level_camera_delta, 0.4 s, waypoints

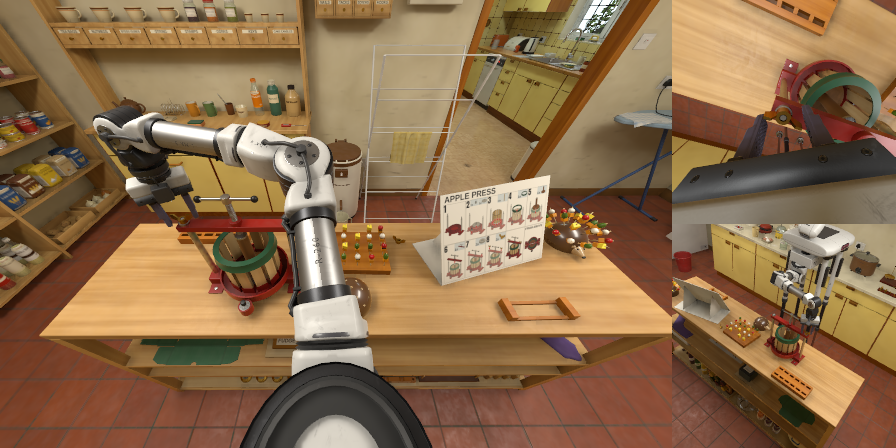R -397 386 427, 0 100 0, 83 0 55, 50. Base. Head 0 44. Camera 667, 0 69 72, 100 0 0

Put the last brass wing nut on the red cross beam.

R500475500500501500500 B500500500
